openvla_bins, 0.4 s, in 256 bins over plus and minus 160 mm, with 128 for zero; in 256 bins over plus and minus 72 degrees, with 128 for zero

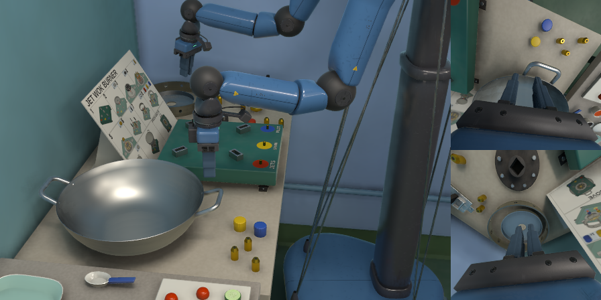R -138 -274 1925, -13 81 57, -56 41 -72, 12. L -38 43 1340, 2 87 50, 0 50 -87, 31. Base. Camera 866, -2 -87 -49

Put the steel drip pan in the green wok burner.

133 136 199 135 152 150 33 175 177 96 127 127 127 85 128 128 128
